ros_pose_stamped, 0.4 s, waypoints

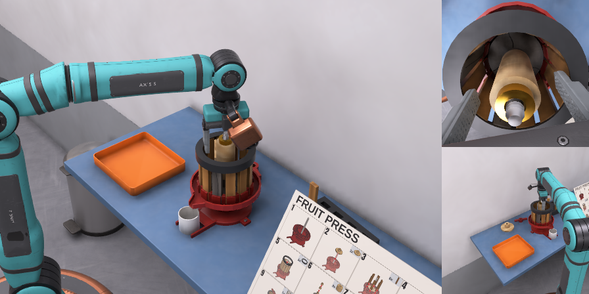R 610 -78 217, -1 0 -100, 98 -19 -1, 88. Camera 114 -1301 1165, 30 75 -59, 93 -37 0
pose: {position: {x: 0.6097, y: -0.0781, z: 0.2165}, orientation: {x: -0.770, y: -0.638, z: 0.001, w: 0.002}}
gripper: {position: 0.0881}

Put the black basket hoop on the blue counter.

pose: {position: {x: 0.6097, y: -0.0781, z: 0.2150}, orientation: {x: -0.770, y: -0.638, z: -0.001, w: 0.000}}
gripper: {position: 0.1041}
